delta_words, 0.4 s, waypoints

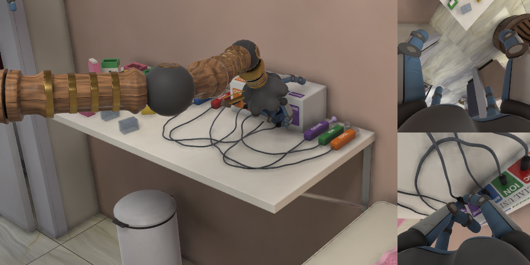R 170 842 1720, 35 86 37, 59 -51 63, 85, tips 0 34 122, 12 0 180, 0 139 161, -17 -2 179. L -708 539 2120, 0 100 0, 72 0 -69, 195, tips 0 110 179, 110 0 179, 0 -110 179, -110 0 179. Base. Camera 1783, -3 45 89, 100 7 0

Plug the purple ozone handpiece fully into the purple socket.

R right 4 away 10 open 1t500500500i484499491m500501499r513501492 L right 0 tipaway 0 B500500500
